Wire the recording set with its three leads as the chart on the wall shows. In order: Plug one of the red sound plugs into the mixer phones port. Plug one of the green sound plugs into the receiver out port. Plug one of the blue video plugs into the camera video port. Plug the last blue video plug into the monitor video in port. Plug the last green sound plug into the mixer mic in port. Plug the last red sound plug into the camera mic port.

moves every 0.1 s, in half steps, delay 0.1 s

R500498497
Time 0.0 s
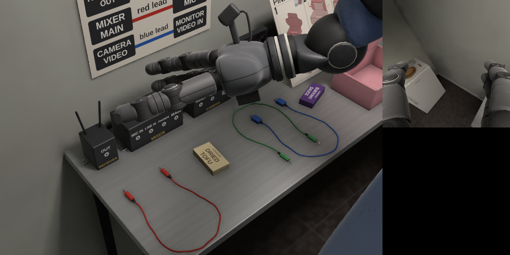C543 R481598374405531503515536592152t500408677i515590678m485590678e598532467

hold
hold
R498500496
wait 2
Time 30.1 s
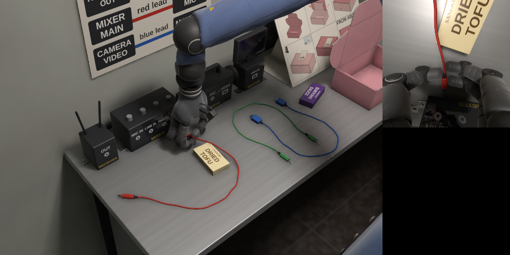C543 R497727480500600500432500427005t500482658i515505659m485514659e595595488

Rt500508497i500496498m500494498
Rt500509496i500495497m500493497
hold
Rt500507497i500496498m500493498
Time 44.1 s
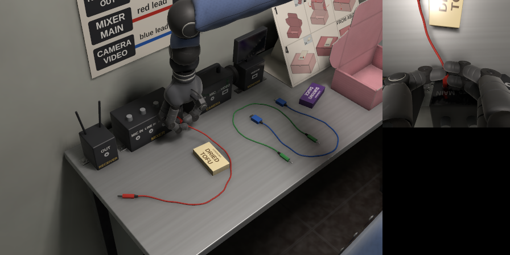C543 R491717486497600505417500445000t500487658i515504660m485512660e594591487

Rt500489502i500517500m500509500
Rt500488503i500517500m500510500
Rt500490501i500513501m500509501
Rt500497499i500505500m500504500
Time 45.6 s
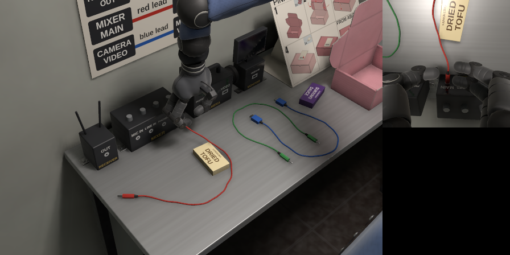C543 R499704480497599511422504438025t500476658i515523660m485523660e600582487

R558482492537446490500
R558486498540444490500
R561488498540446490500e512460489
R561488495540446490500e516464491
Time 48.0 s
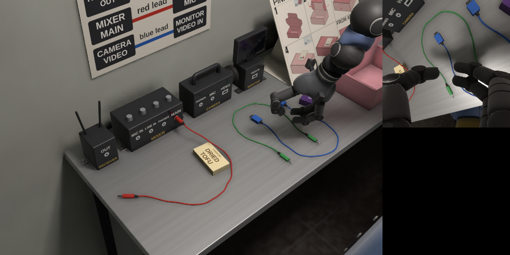C543 R566706483464592516593534512024t500476658i515523660m485523660e699590474

R549518503494444459500e453492522
R547518503496446460500
R542516504496452463500
R532510503497462470500
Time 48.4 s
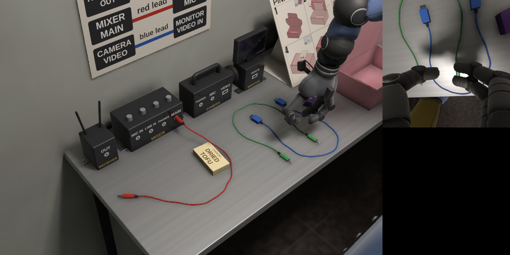C543 R578711483487599503586510549024t500476658i515523660m485523660e691587478

R521506499498472477500
R511502498499486487500
hold
hold
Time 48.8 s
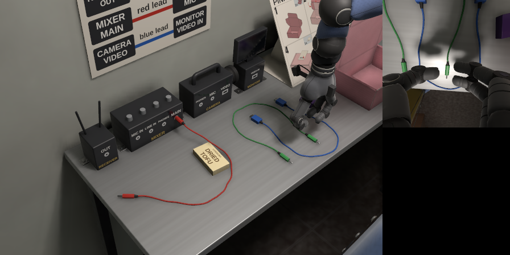C543 R582713484499600500577501563024t500476658i515523660m485523660e682584481

hold
R501518499501500499500
R504540499
R504550499e491528508
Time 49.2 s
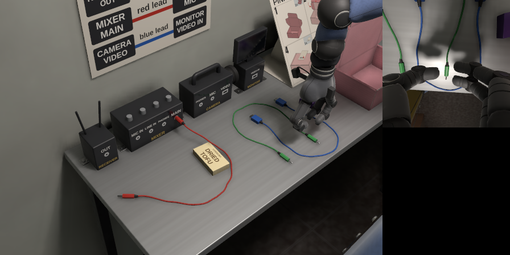C543 R583716484500600500577500563024t500476658i515523660m485523660e681585482

R503548500
R501540499
R503530497e506536503
R500512497e508528500
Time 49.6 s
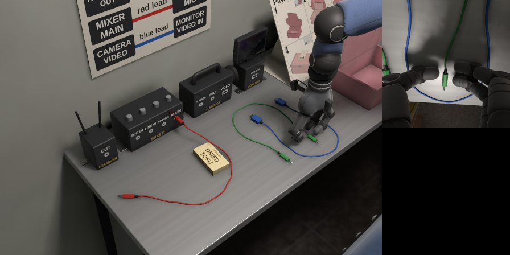C543 R583726484500600500577500563024t500476658i515523660m485523660e679590483

R500502497
hold
hold
Rt500505501i500496501m500496501
hold
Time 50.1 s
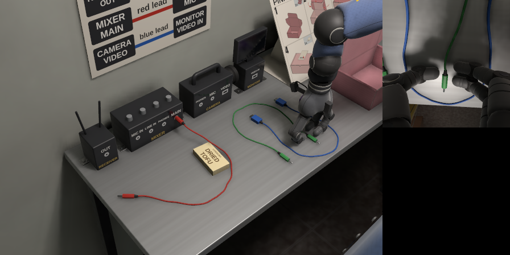C543 R583727484500600500577500563024t500476658i515522659m485522659e679593484

Ri500496501m500496501
Rt500503500i500495500m500495500
Rt500503500i500495500m500495500
Ri500495500m500495500
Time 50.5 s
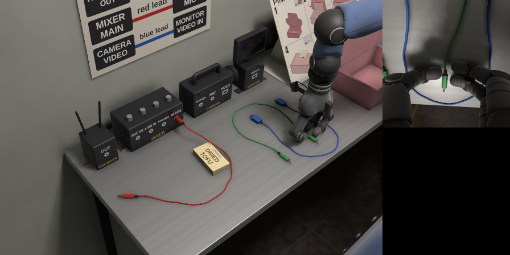C543 R583727484500600500577500563013t500481658i515517660m485517660e680593483

Rt500503501i500496501m500496501
Rt500503501i500496501m500496501
Rt500500501i500496501m500499501
Rt500498500i500495500m500501500
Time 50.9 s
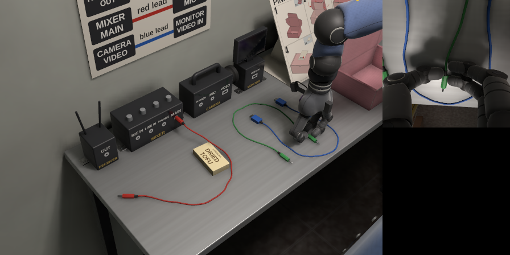C543 R583727484500600500577500563005t500484659i515512660m485513660e680593483

Rt500500499i500501500m500499500
Rt500504498i500499499m500497499
Rt500507497i500497498m500495498
Rt500508496i500495497m500493497
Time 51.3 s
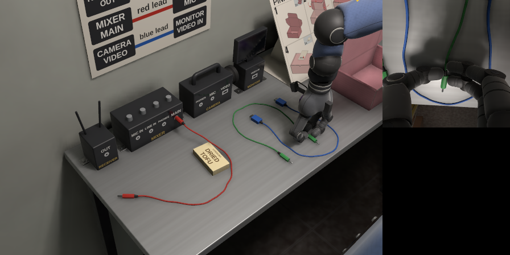C543 R583727484500600500577500563003t500485658i515509659m485512659e680593483

hold
Rt500506497i500496498
hold
Rm500493498
Rt500506497
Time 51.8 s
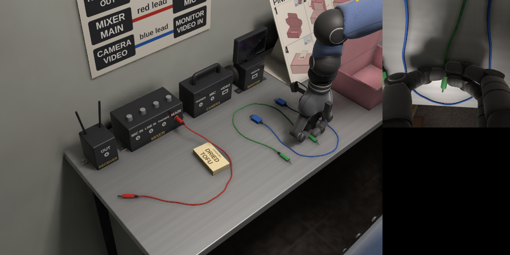C543 R583727484500600500577500563000t500487657i515507658m485512659e679593484

R499496496
R499482496
R499466496
R499456499t500504499i500498500m500494498
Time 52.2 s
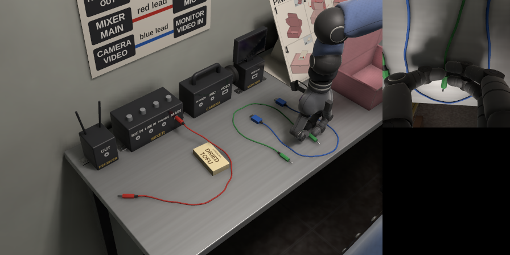C543 R583725484500600500577500563000t500487657i515507658m485512660e680592483

R499460499t500502500i500500501m500496499
R499474499i500499500
Rt500503499m500495498
hold
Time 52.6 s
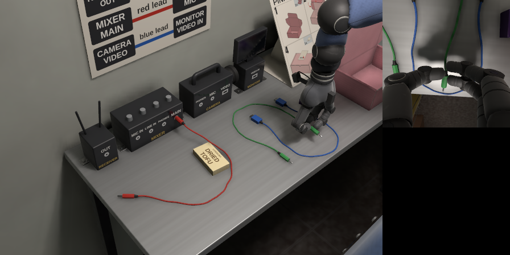C543 R583718484500600500577500563001t500486658i515508660m485512661e682589482

hold
hold
R490478504506510503500
R481458515514522509500
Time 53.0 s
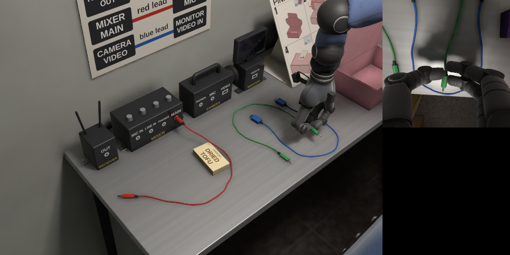C543 R583718485500600500578500563001t500486658i515508660m485512661e682589482

R471436527519534515500t500504498i500498499e526480487
R462420536525544521500t500505497i500497498m500494497e525474485
R452410537527550526500t500504498i500498499e519472485
R445410535527552529500t500505497i500497498
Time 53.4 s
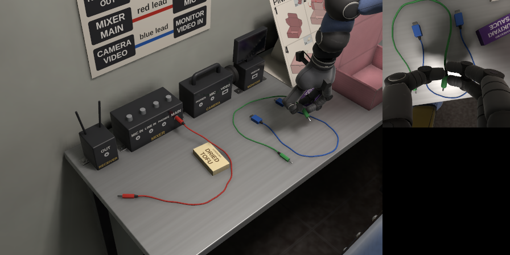C543 R576704492490598518592503539001t500487658i515508659m485512661e685584480

R437412526526550533500m500493497
R429414517523548539500t500506497i500496498
R423422506520546545500t500507496m500492496
R419428499517544547500t500508496i500495497m500491496e473486506
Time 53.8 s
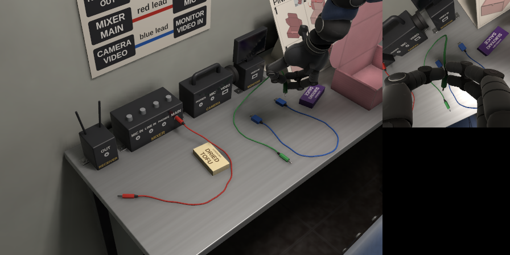C543 R562685498476588541597524504000t500487658i515507659m485512661e684579479

R410438486511544550500e453484514
R400448473504544551500e434488520
R398464458493542551500e420494523
R396474447484540550500e414496523
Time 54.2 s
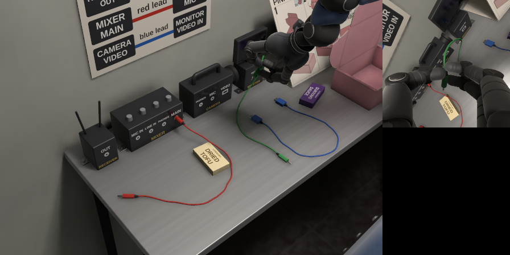C543 R541673496462574556578557477000t500487658i515507659m485512661e672574482

R396486438476538550500e410504521
R395498431470536547500e409510520
R395510429466538543500e395516519
R395518429462540538500e378514513
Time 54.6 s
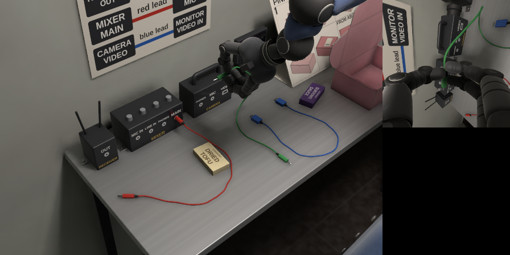C543 R518671483453569555543572446000t500487658i515507659m485512661e650572487

R396530433459542530500e368512505
R398538434457544521500e370518501
R402548439453544514500e376528496
R409552443452544507500
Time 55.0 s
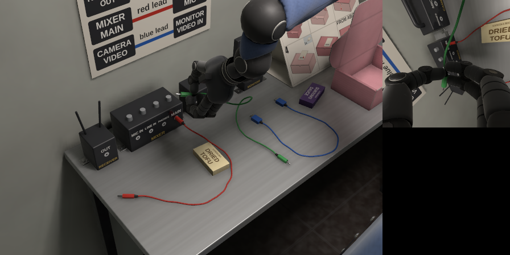C543 R496679469455576547507556417000t500487658i515507659m485512661e619574488

R411558446450544503500
R417560449453544500500
R421558453456542497500
R426554456462538494500e420556485
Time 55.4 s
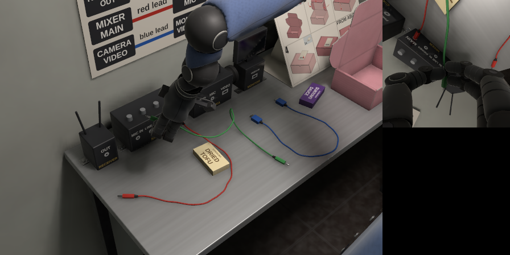C543 R477693458467589531475523406000t500487658i515507659m485512661e595584486

R432552460469538493500e423552482
R440550463473536492500e424548478
R447546467478534488500e420516468
R451544471482530487500e416506460
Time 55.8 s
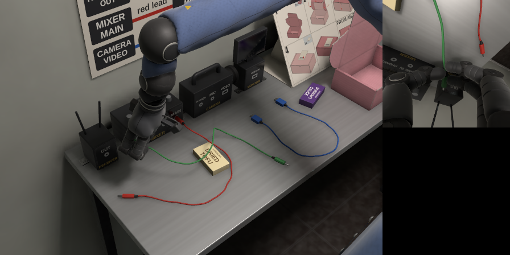C543 R463705450479596517450504414000t500487658i515507659m485512661e576594482

R453540473484530485500e422508461
R456542473484530485500e419508455
R460536477486526488500e431506458
R468528481490522490500e445506464
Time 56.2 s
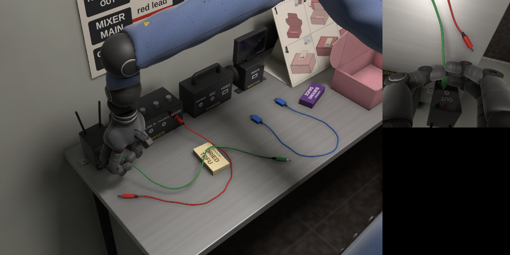C543 R453714444493599507432501427000t500487658i515507659m485512661e558595473

R483514488495512494500e465506478
R495502494t500506497i500497498m500493496
Rt500503499i500499500m500495498
hold
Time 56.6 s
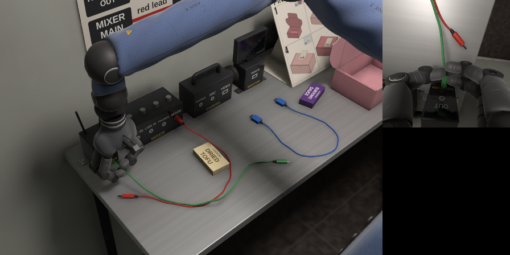C543 R450717443497600504426501432000t500487658i515507659m485512661e551595468

R499498499
Rt500504498m500494497
hold
R497496500501502501500
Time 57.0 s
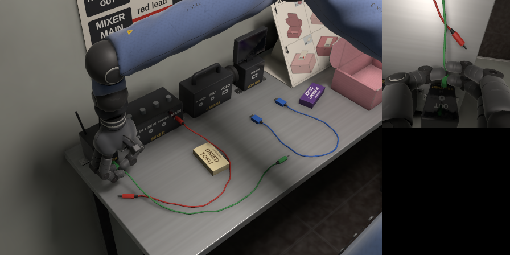C543 R450717443497600504426500432000t500487659i515507660m485512661e551595468

R491488508505504506500
R487482512507504507500
R490488510
R494498505501502501500
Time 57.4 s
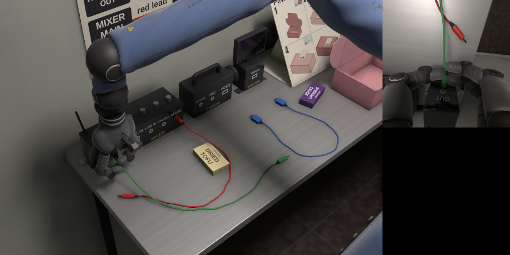C543 R448715445493600507425500434000t500487659i515507660m485512661e551594468

R496504501
R496504501
R494504503
R496502504
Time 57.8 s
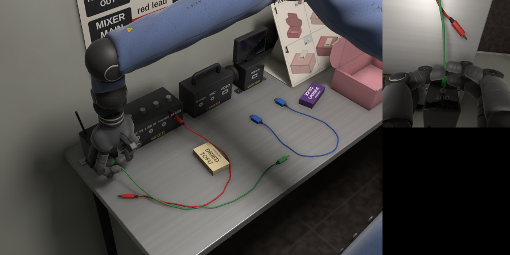C543 R447716446493599507424500435000t500487659i515507660m485512661e551595468

R497500503
R497498503
R497498503
R496498501t500505497i500497498m500493497
